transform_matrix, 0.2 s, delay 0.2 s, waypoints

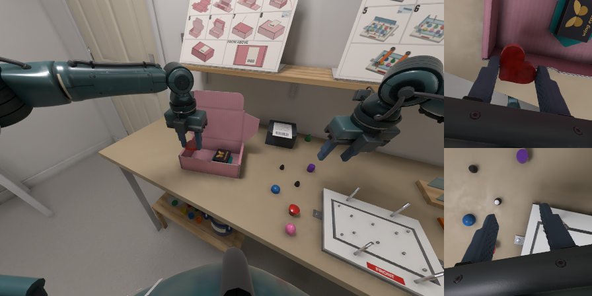R 439 -275 147, 25 -1 -97, 0 -100 1, 52. L 502 134 116, 7 -1 -100, -19 -98 0, 44. Base. Camera 115 6 411, 78 6 -62, 7 -100 0
right matrix: 0.968 -0.005 0.251 0.439 -0.003 -1.000 -0.008 -0.275 0.251 0.007 -0.968 0.147; gripper: 0.052
left matrix: 0.978 -0.195 0.074 0.502 -0.194 -0.981 -0.014 0.134 0.075 -0.001 -0.997 0.116; gripper: 0.044
base: 0.000 0.000 0.000

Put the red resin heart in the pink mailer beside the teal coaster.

right matrix: 0.965 -0.007 0.261 0.438 -0.004 -1.000 -0.012 -0.275 0.261 0.011 -0.965 0.147
left matrix: 0.978 -0.194 0.080 0.532 -0.193 -0.981 -0.017 0.126 0.082 0.002 -0.997 0.106; gripper: 0.039
